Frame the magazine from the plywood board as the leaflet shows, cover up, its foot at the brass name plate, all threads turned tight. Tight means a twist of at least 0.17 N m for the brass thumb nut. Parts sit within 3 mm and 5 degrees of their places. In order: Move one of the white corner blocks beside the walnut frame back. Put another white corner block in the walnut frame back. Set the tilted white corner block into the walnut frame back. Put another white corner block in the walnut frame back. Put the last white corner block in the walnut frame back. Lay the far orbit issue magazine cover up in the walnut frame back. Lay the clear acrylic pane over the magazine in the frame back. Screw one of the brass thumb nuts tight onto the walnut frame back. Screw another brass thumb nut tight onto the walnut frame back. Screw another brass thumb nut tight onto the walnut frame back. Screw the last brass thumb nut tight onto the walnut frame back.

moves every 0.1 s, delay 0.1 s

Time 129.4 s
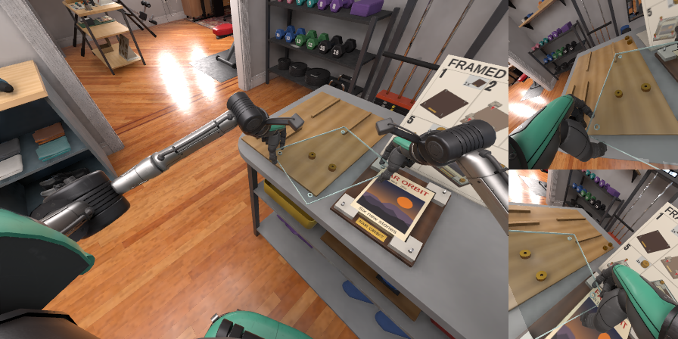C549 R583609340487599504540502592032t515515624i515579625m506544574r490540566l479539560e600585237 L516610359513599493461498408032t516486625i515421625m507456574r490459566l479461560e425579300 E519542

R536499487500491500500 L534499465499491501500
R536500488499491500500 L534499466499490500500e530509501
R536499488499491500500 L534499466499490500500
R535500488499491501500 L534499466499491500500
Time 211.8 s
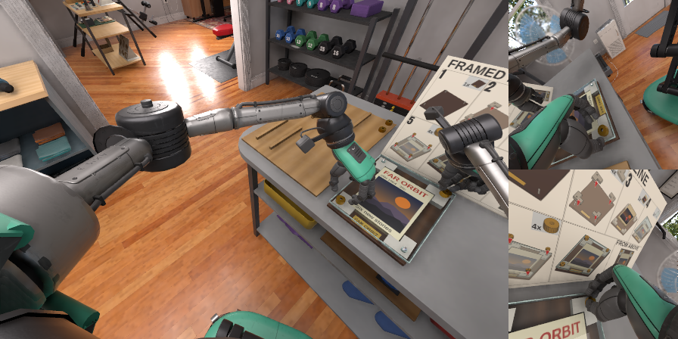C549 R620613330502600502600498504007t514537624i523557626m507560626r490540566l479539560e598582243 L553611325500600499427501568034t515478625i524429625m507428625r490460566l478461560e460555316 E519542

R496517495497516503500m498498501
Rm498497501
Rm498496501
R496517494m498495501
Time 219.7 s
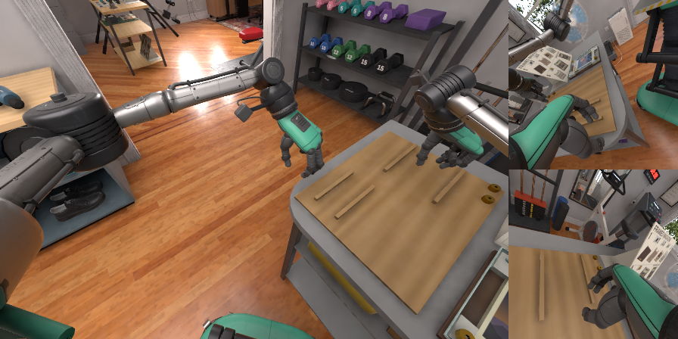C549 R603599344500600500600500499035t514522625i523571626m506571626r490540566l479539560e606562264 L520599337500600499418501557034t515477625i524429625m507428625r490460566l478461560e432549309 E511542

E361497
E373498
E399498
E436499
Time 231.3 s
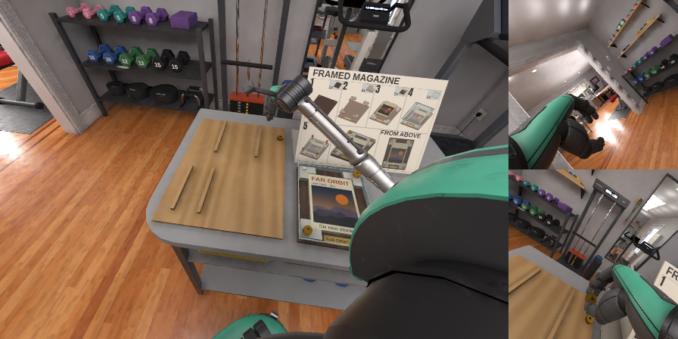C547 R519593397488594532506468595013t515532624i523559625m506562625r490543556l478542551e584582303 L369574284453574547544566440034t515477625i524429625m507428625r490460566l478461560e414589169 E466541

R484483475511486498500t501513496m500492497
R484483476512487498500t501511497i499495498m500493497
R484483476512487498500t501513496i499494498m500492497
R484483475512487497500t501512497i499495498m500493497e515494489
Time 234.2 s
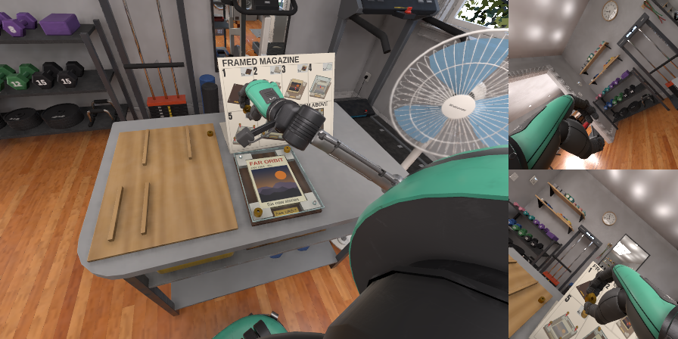C547 R502575372475574562462433564014t515532624i523559624m506562625r490543556l478542551e597579291 L368575284453574547544566440034t515477625i524429625m507428625r490460566l478461560e414589169 E466541

B502514413
B502514412
B502514411
B501513411
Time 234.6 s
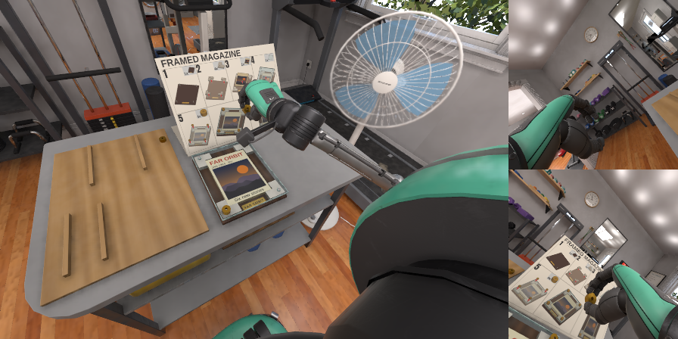C547 R502575372475574562462433564014t515532624i523559624m506562625r490543556l478542551e597579291 L368575284453574547544566440034t515477625i524429625m507428625r490460566l478461560e414589169 E466541

B501513412
B502513415
B502513417
B502513420
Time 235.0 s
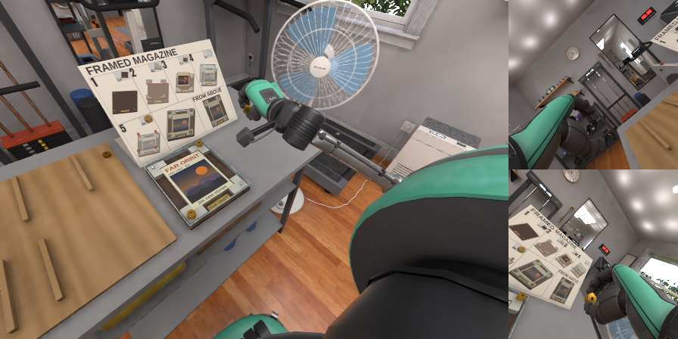C547 R502575372475574562462433564014t515532624i523559624m506562625r490543556l478542551e597579291 L368574284453574547544566440034t515477625i524429625m507428625r490460566l478461560e414589169 E466541

B501512423
B501511428
B501510433
B501510439
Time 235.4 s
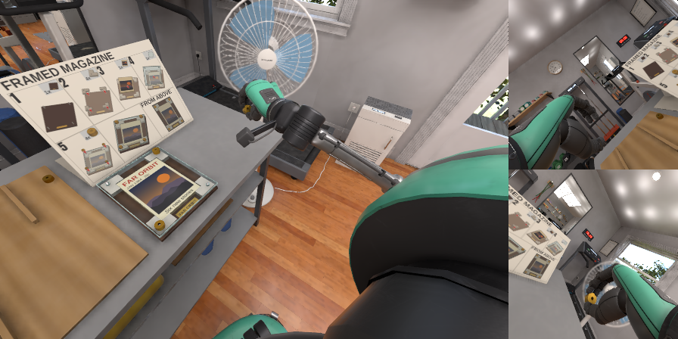C547 R502575372475574562462433564014t515532624i523559624m506562625r490543556l478542551e598579291 L368575284453574547544566440034t515477625i524429625m507428625r490460566l478461560e415589169 E466541

B501509446
B501508452
B501506459
B500505466
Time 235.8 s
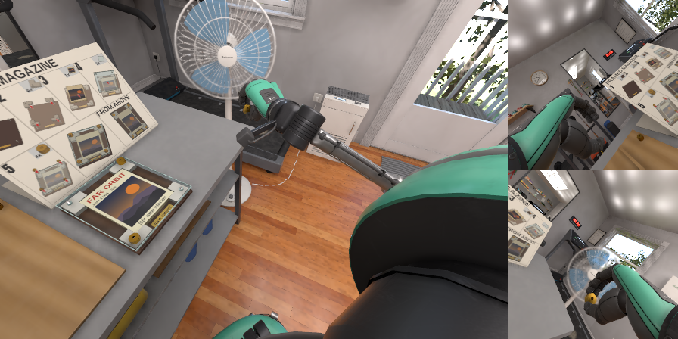C547 R502575372475574562462433564014t515532624i523559624m506562625r490543556l478542551e598579291 L368575284453574547544566440034t515477625i524429625m507428625r490460566l478461560e414589169 E466541

B500504475
B500503482
Rt502511497m499493497 B500501490
Ri500496499
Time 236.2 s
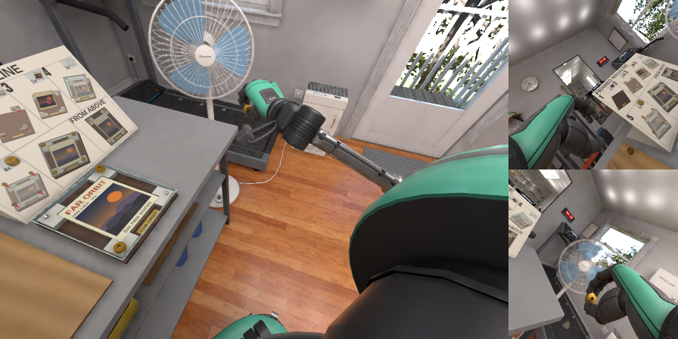C547 R502575372475574562462433564014t515532624i523559624m506562625r490543556l478542551e597579291 L368574284453574547544566440034t515477625i524429625m507428625r490460566l478461560e414589169 E466541

Rt501510497
hold
hold
E502500
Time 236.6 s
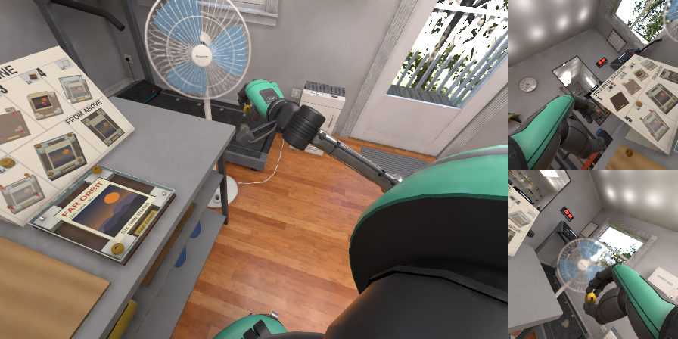C547 R502575372475574562462433564014t516532624i524559624m506562625r490543556l478542551e597579291 L368574284453574547544566440034t515477625i524429625m507428625r490460566l478461560e414589169 E466541

E516500
E544499
E578499
E611498
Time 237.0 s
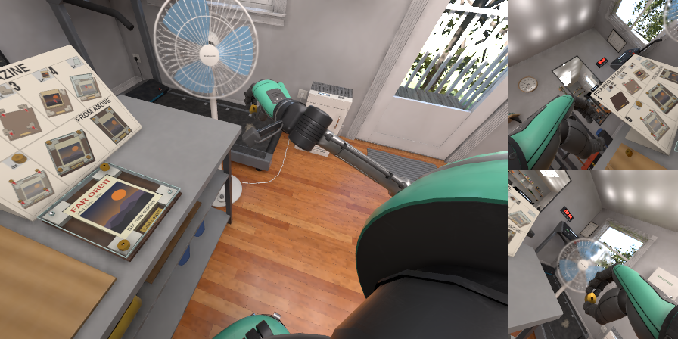C547 R509575372479574564466433566014t516532624i524559624m506562625r490543556l478542551e601579286 L372574291455574550541566437034t515477625i524429625m507428625r490460566l478461560e411589174 E469541

E634498
Rt499510497i499496499 E644497
E640498
E622498
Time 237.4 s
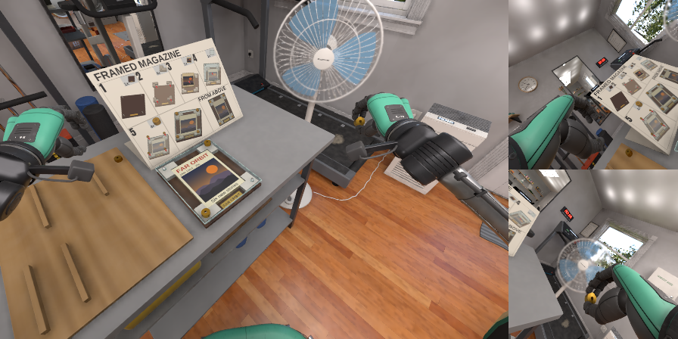C548 R576575351512574566501433575014t516532624i524559625m506562625r490543556l478542551e616579232 L416574345484574565506566425034t515477625i524429625m507428625r490460566l478461560e396589223 E498541

E592499
E556499
hold
hold
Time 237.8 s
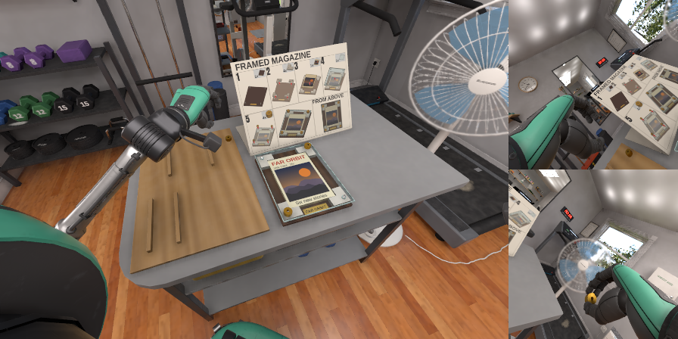C547 R620575307539574555533433567014t515531624i524559625m506562625r490543556l478542551e606579183 L474575370513574565474566430034t515477625i524429625m507428625r490460566l478461560e403589269 E523540

hold
hold
hold
hold
L501508510494499500500
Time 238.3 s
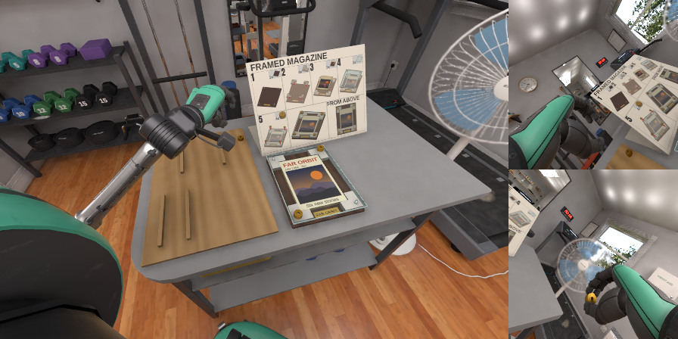C546 R623575303540574553535433566014t515531624i524559625m506562625r490543556l478542551e604580179 L479575371516574565472566431034t515477625i524429625m507428625r490460566l478461560e404589272 E525540

L502517521489498501500
L502524529485497502500
L502526531483496502500
L503527532482496502500
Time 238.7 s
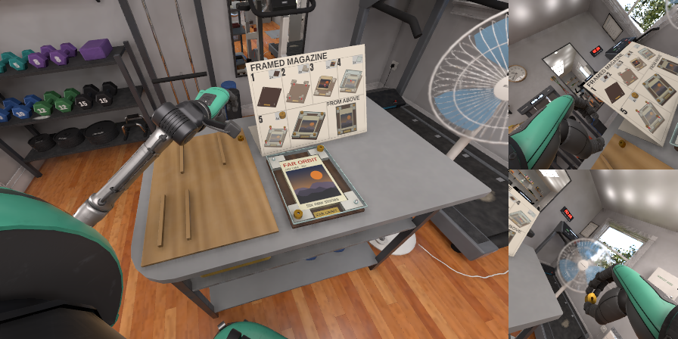C547 R623575303541574553535433566014t515531624i524559625m506562625r490543556l478542551e604580179 L479583379512584552473554420034t515477625i524429625m507428625r490460566l478461560e407588280 E525540

L503527533482496502500
L503527533483495502500
L503527533483495502500
L503528533483496503500
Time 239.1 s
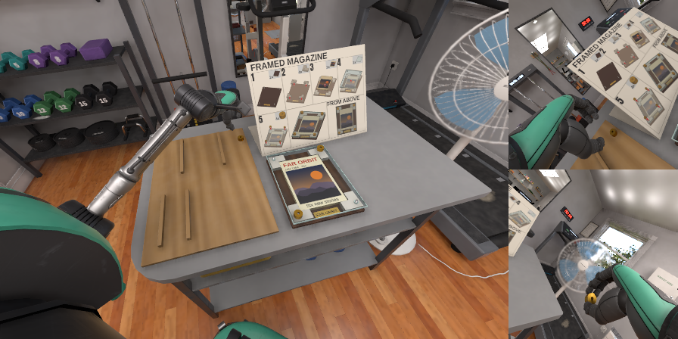C546 R623575303541574553535433566014t515531624i524559625m506562625r490543556l478542551e604580179 L480595392507595530478531408034t515477625i524429625m507428625r490460566l478461560e416585293 E525540

L503528533483496503500
L503528531484496503500
L503528527486496503500
L502527518491497503500
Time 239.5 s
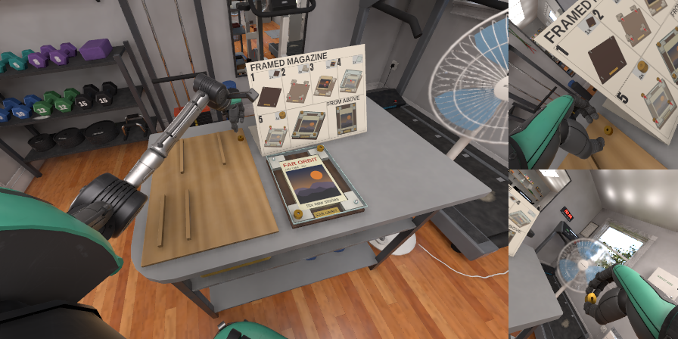C547 R623575303541574553535433566014t515531624i524559625m506562625r490543556l478542551e604580179 L481606404502600506482507402034t515477625i524429625m507428625r490460566l478461560e430581305 E525540

L501523509496498502500
L500514503
hold
hold
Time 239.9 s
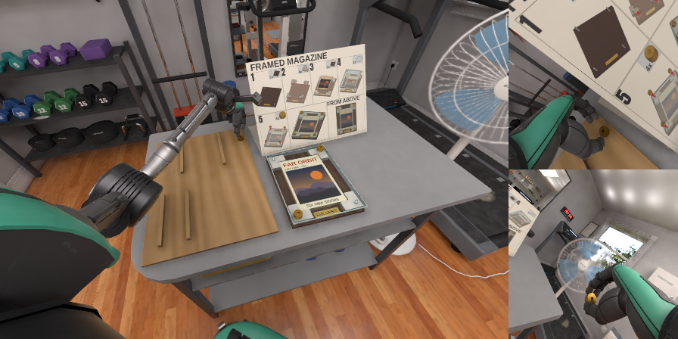C547 R623575303540574553535433566014t515531624i524559625m506562625r490543556l478542551e604580179 L482614407500600500484500401034t515477625i524429625m507428625r490460566l478461560e437579309 E525540

L500500500500500500500
L500500500
hold
Rt498510497i499496498
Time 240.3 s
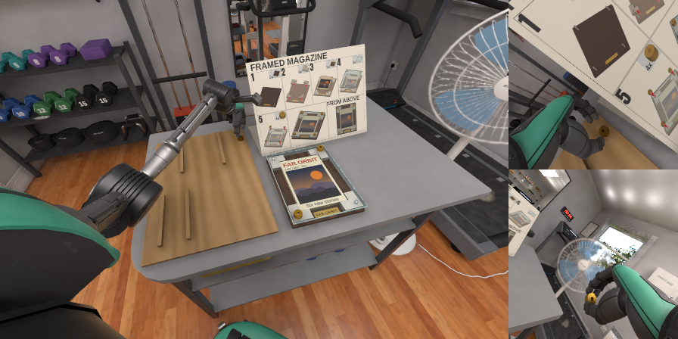C547 R623575303540574553535433566014t515531624i524559625m506562625r490543556l478542551e604580179 L482614407500600500484500401034t515477625i524429625m507428625r490460566l478461560e437579309 E525540

hold
L501504500
L501512499500500499500
Rt501511497i499497499 L501518499
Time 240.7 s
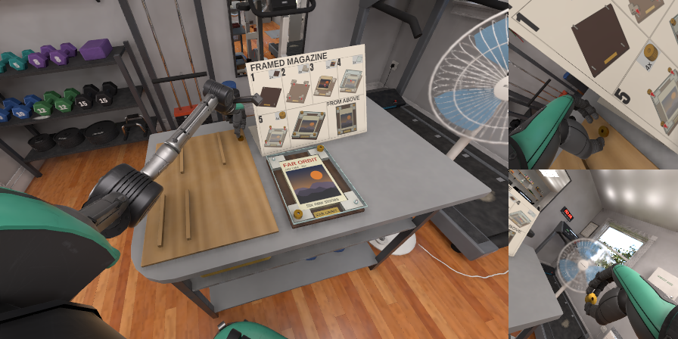C546 R623575303540574553535433566014t514531624i524558624m505562625r490543556l478542551e604580179 L482616407500600500484500401034t515477625i524429625m507428625r490460566l478461560e438579309 E525540

L501517499
L501513500
L500510500
L500506500
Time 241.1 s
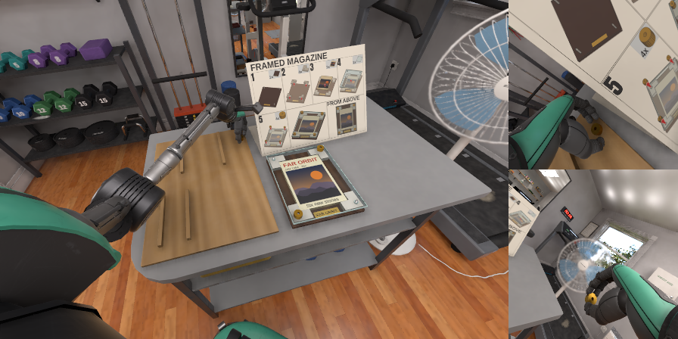C547 R623575303540574553535433566014t514531624i523558624m505562625r490543556l478542551e604580179 L482622407500600500484500401034t515477625i524429625m507428625r490460566l478461560e438581308 E525540

hold
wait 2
L499501500t500494500i500506500m500505500
L499500499t500489500i500511500m500511500
L499500500t500496499i500501500m500501500
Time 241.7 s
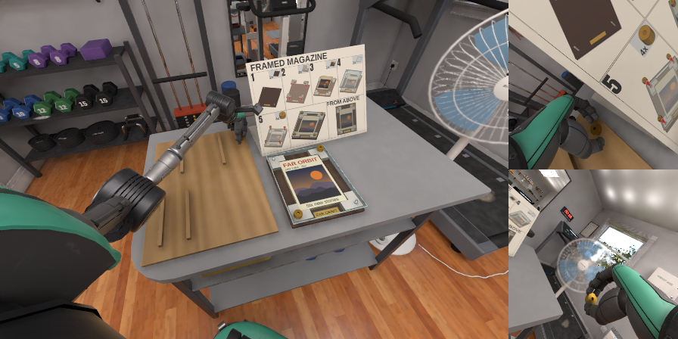C546 R623575303540574553535433566014t514531624i523558624m505562625r490543556l478542551e604580180 L482622407501600500484500401032t515477625i524430625m507430625r490460566l478461560e439581308 E525540

L499500500t501490498i499504499m499504499r500500498l501499498
Lt501485496i499507498m499507498r500500497l501500497
L500499500t501482495i499510498m499509497r500500497l501500497
Lr500500497l501500497
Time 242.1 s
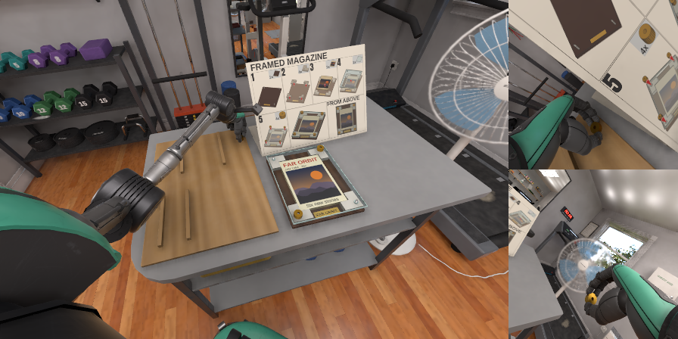C547 R623575303540574553535433566014t514531624i523558624m505562625r490543556l478542551e604580179 L482622407500600500484500401015t516467624i523437625m506436625r490460564l479461558e438581308 E525540

R499500500499499500500 L500498500m500507497r500500497
R495502502496496498500 L500493500i499508497r500500497l500500498
R490505505493491496500t502511497i499496499m501494497 L500486500r500500497l500500498
R486507507490488495500 L500480499l500500498
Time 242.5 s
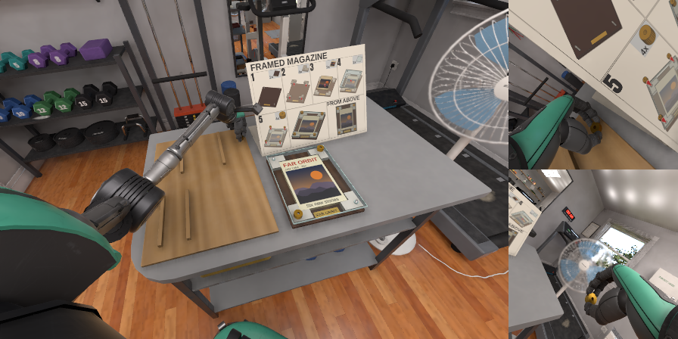C547 R622575303540575553533435568014t514531624i523558624m505562625r490543556l478542551e605578179 L482621407500600500484500401014t515466624i524438625m506437625r490460561l479461555e438581308 E525540

R484508507489486494500t502512497 L499478498500499500500
R484508507489485494500t501514496i499495498m499493497 L499479494500496500500i498507498r500499498l500499498
R484508507489485495500t501515495i499494498 L498482490500494500500
R485508507489485495500t501516495i499493498m500492497 L498488487500492500500
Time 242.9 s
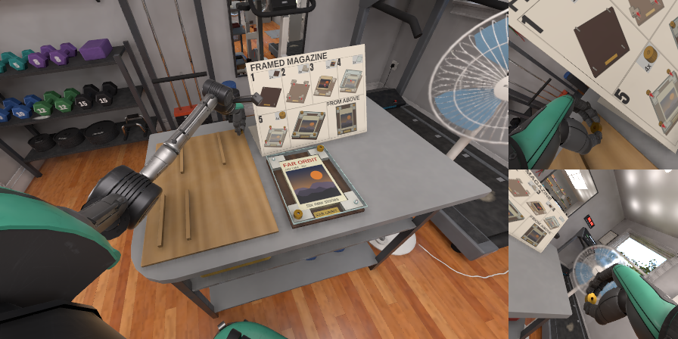C547 R616579306537579548514444582014t516531624i523558624m506562625r490543556l478542551e612568180 L482613406501600500486500401014t515466624i524438625m506437625r490460558l479460553e437580309 E525540

R485508507489485495500m500492497 L498493486500491500500r499499499l500499499
R484508507489485496500 L498496486499491500500
R484507507490484497500 L498497486499491500500
R485508508490484497500 L498498487499491500500r500498499l500499500
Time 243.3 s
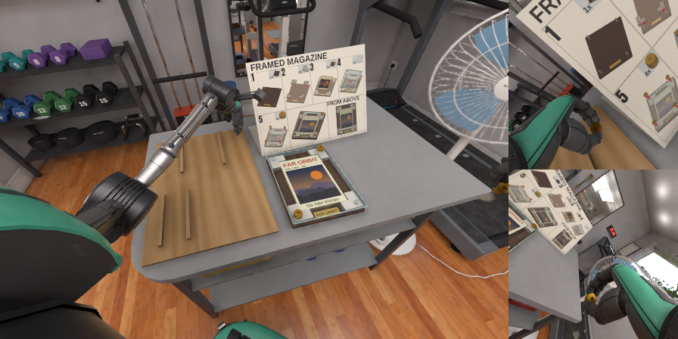C546 R609583309533584543492457590013t516532624i523558625m506562625r490543556l478542551e617560185 L481609401501600501499501400014t515466624i523438625m506437625r490459557l478459551e435582306 E525540

R485508508490484496500 L499500486500491500500
R484508508490484497500 L499500487500492500500
R484508507490484497500 L499500487499492500500
R484508507491483497500 L500499487499491500500
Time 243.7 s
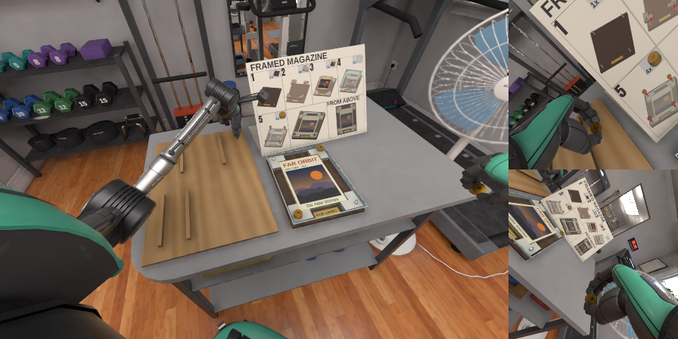C547 R603587312529588537469472591013t516532624i523558625m506562625r490543556l478542551e619560191 L480609395501600501511501401014t515466624i523438625m506437625r490457556l478458551e433584304 E525540

R484508508491483497500t500512497i499495498m500493497 L502500487499491501500
R484508508491483498500t500514496i499494498m500492497 L504500487500491501500
R484508508491483498500t500512496m500493497 L504500488500491500500
R484508507492483499500t500515496m500492497 L505500488500491500500
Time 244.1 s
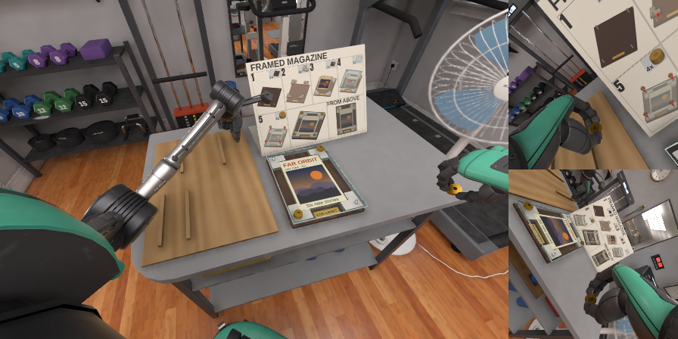C546 R596590315524592531447485584014t515532624i523558625m506562625r490543556l478542551e618564201 L481609390500600500524500403014t515466624i523438625m506437625r490457556l478458551e434586302 E525540

R484509507492483499500t500513496i499495498m500493497 L507500489499492500500e506501500
R484509508492483499500t500511497m499494498 L510500489499492500500e508501502
R484508508492483499500t500510497i499496498 L511499490499491500500
R484508508492483499500t501512496i499495498m500493497 L513500491500491500500
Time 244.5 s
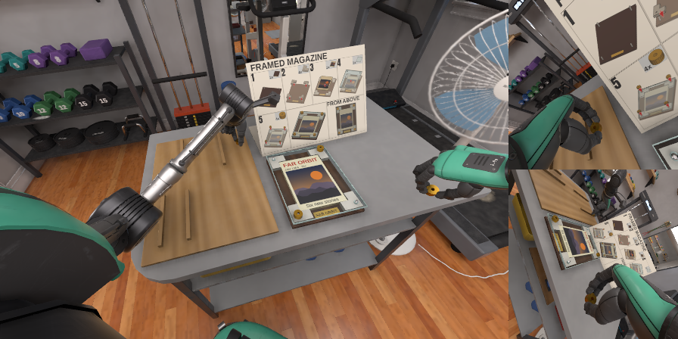C546 R589594318519595526428496569014t515531624i523558624m507562625r490543556l478542551e617567211 L484609385501600500536500407014t515466624i523438625m506437625r490457556l478458551e437587302 E525540

R485508508492482499500t501514496m500492497 L515499492500491500500
R484509507493482500500t501515495i499494498m500491496 L517499492500491500500
R484509507493482500500 L520500492499491500500
R484509507493483500500 L521500492499492500500
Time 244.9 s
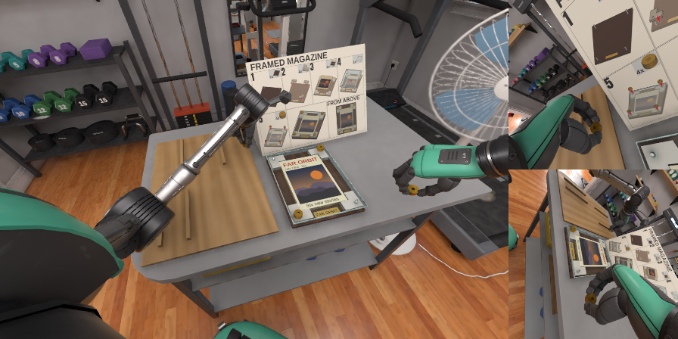C547 R583598321514597519413503549013t515532624i523558624m506562625r490543556l478542551e613569223 L490609382501600500548500412014t515466624i523438625m506437625r490457556l478458551e443588302 E525540

R485508508493483501500 L520499492500492501500
R484508508493482501500 L519499492500491501500
R484508508494482501500t501513496m499492497 L520499493500491500500
R484508508494482501500t501515496 L520500493500491500500
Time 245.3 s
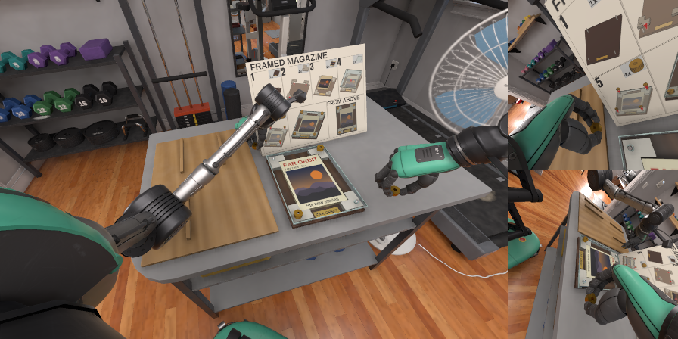C547 R576602324510599513403506525013t515532624i524558624m507562625r490543556l478542551e608569235 L498609378500600500558500419014t515466624i523438625m506437625r490457556l478458551e452588303 E525540

R484509508494482502500m500491496 L519500493500492500500
R484508508495482502500m500491496 L517501493500493500500
R484509507495482502500 L515501494500494500500
R485509507495483502500 L513501495500494500500
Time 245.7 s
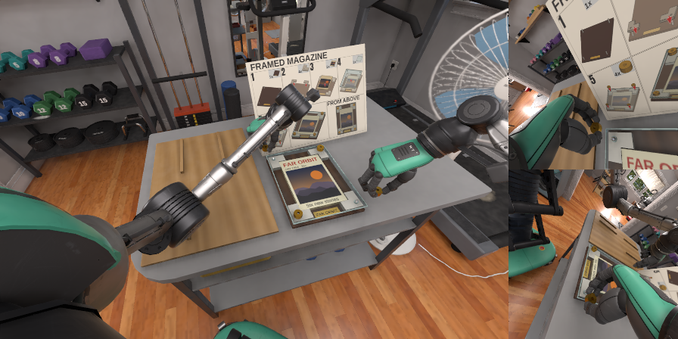C547 R569606327505600506400505498013t515532624i524558624m507562625r490543556l478542551e601568247 L506609376500600500567500426014t515466624i523438625m506437625r490457556l478458551e461587303 E525540

R486510506496484502500t501513496m500492497 L510502496500495500500
R490511505497488502500t501512496i499495498m500493497 L507505497500497500500
R493511503498492501500t501510497i499496499m500494498 L503507498
R496507501 L501505499
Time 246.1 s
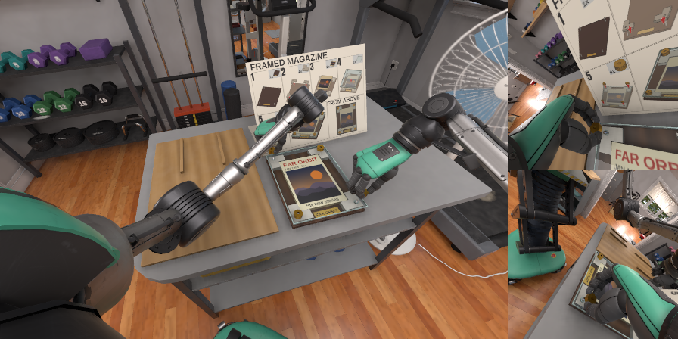C547 R564610330500600501403501476014t515532624i523558624m507562625r490543556l478542551e592566257 L510610374500600500572500431014t515466624i523438625m506437625r490457556l478458551e466586303 E525540

L501501500500500499500
hold
R501500500
hold
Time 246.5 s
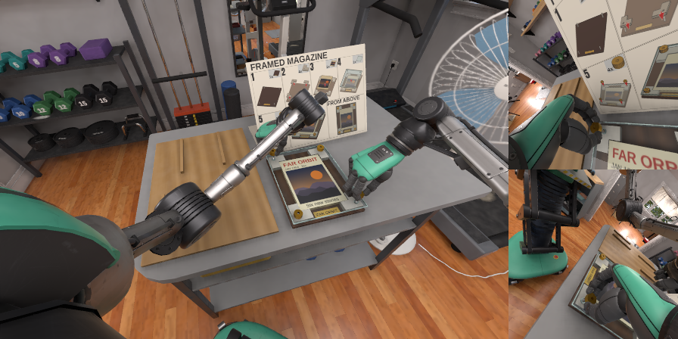C547 R563612330500600500404500473014t515531624i523559625m507562625r490543556l478542551e590566258 L511612374501600500572500431014t515466624i523438625m506437625r490457556l478458551e466586302 E525540

hold
hold
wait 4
R499503498 L500504499
R499506497 L501508499
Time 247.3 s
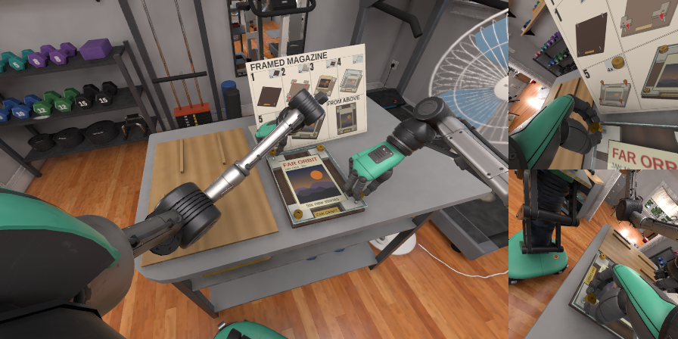C547 R563612330500600500404500473014t515531624i523559625m507562625r490543556l478542551e590566258 L511612374501600500572500431014t515466624i523438625m506437625r490457556l478458551e466586302 E525540

R499507497 L501508499
R500505499 L501504499
R500503499 L500503499
R500503499 L500503500
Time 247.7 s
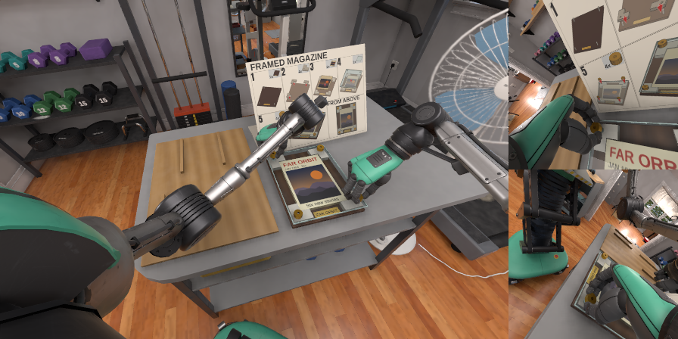C547 R563614329500600500404500473014t515531624i523559625m507562625r490543556l478542551e590567257 L511614374501600500572500431014t515466624i523438625m506437625r490457556l478458551e466587301 E525540

R500503499 L499503500
R500504500 L500503500
R500504500 L500504500
R500504500t501511497m499493497 L500505500
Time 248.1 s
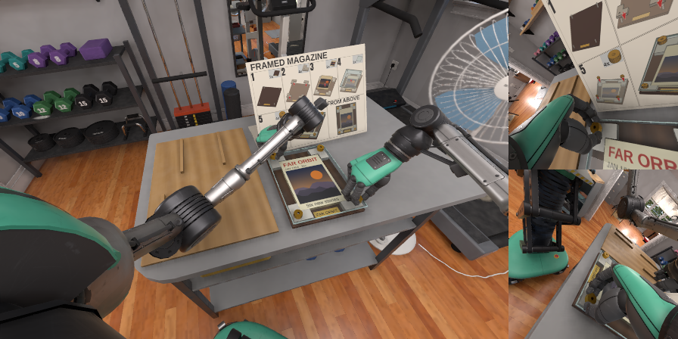C547 R563616329500600500404500473014t515531624i523559625m507562625r490543556l478542551e590567257 L511616374501600500572500431014t515466624i523438625m506437625r490457556l478458551e466587301 E525540

Rt501510497
Rt501512497i499495498 Lt501485495i499508498m500506499
Rt501514496i499494498m500492497
Rt501515496
R500502501500501500500i499494498 L499502500499501500500
R500501500500509500500 L499502500499509500500
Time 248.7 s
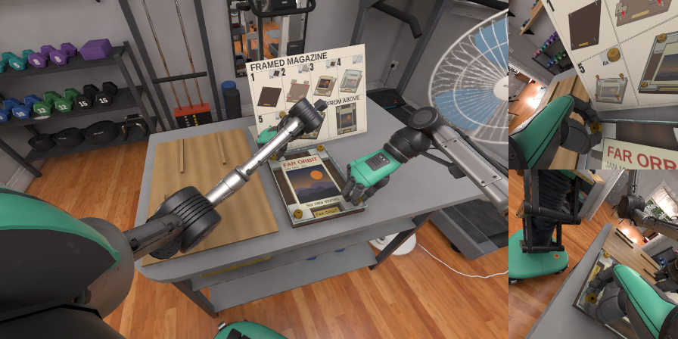C546 R563616329500600500404500473013t515532624i523558624m506562625r490543556l478542551e590568258 L511617374501600501572500431014t515466624i524438625m506437625r490457556l478458551e466588301 E525540

R500501500500520500500t501515495e515507483 L499501500500519501500e478505499
R500501500500534500500 L499501499500534500500
R501501500500545500500 L499502499500546500500
R501502499500552500500 L499501499500552500500
